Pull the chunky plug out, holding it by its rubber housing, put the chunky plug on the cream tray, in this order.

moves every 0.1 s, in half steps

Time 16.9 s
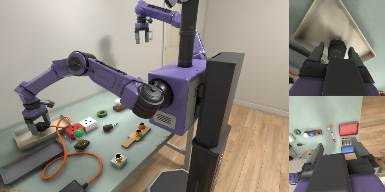C525 R493527544500600500563500577094e564501511 L360617413500600501513499599080e436530399

L502468500
L500442498
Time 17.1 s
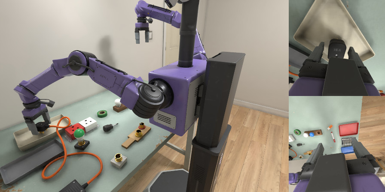C525 R493527544500600500563500577094e564501511 L360615413500600501513499599080e436529399

L502416498
L512400496
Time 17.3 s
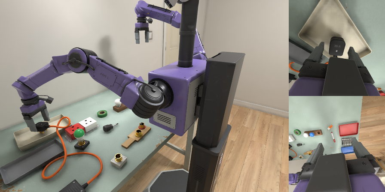C525 R493527544500600500563500577094e564501511 L360609413500600501513499599080e438526398

L530394491
L550398485
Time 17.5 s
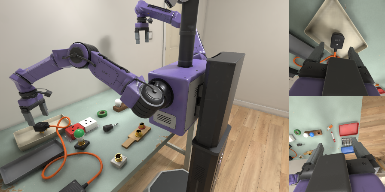C525 R493527544500600500563500577094e564501511 L361600413500600501513499599080e440520397

L566406479
L570420479
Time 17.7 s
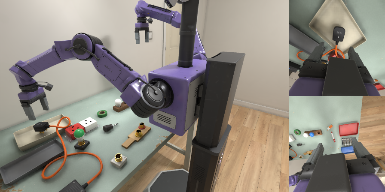C525 R493527544500600500563500577094e564501511 L367592411500600501513499599080e446513396

L566434479e566434495
L552452485
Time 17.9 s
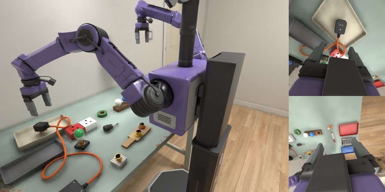C525 R493527544500600500563500577094e564501511 L373585409499600501513499599080e452506395

L532472491
hold
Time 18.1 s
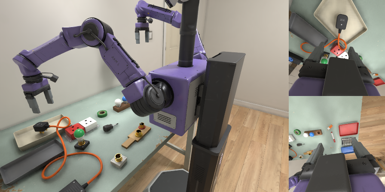C525 R493527544500600500563500577094e564501511 L376583409500600501513499599080e456503396

hold
hold
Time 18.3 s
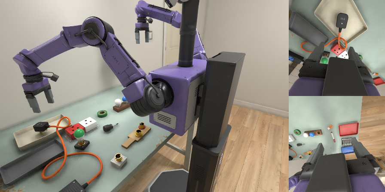C525 R493527544500600500563500577094e564501511 L377582408500600501513499599080e456503395

hold
hold
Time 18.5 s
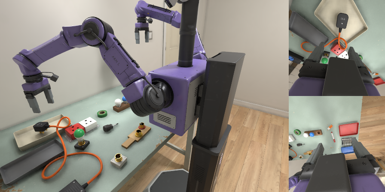C525 R493527544500600500563500577094e564501511 L376582408500600501513499599080e456503395

hold
hold
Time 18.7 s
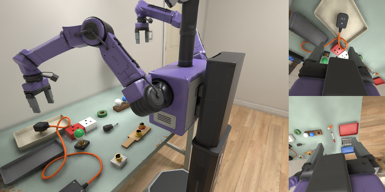C525 R493527544500600500563500577094e564501511 L377582408500600501513499599080e456503395

hold
hold
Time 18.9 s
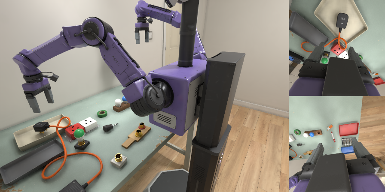C525 R493527544500600500563500577094e564501511 L377582408500600501513499599080e456503395

hold
hold
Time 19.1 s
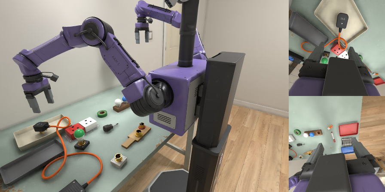C525 R493527544500600500563500577094e564501511 L377582408500600501513499599080e456503395

done
